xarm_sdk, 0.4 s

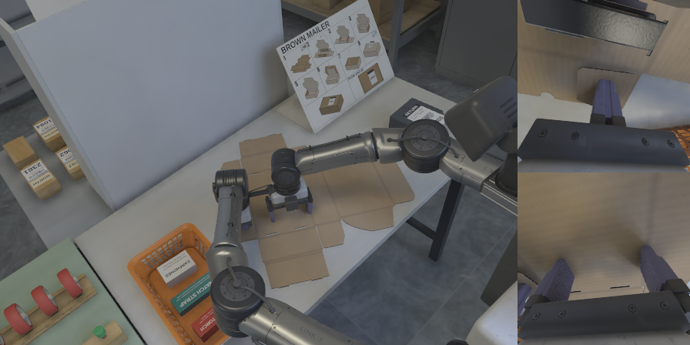R 629 67 795, 0 0 -100, -44 -90 0, 94. L 674 199 801, 2 -1 -100, -90 43 -2, 0. Base. Camera 16 497 1743, 60 -34 -72, -60 -79 -12
right.set_servo_cartesian([629.1, 66.8, 794.8, 180.0, -0.1, -26.2])
right.set_gripper_position(847)
left.set_servo_cartesian([673.6, 198.7, 801.4, -178.9, 0.1, -115.2])
left.set_gripper_position(0)
base.move(0.0, 0.0, 0.0)

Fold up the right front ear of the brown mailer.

right.set_servo_cartesian([626.0, 66.5, 780.8, 180.0, 0.0, -25.3])
right.set_gripper_position(850)
left.set_servo_cartesian([656.6, 205.9, 854.8, -178.9, 0.2, -115.2])
left.set_gripper_position(307)
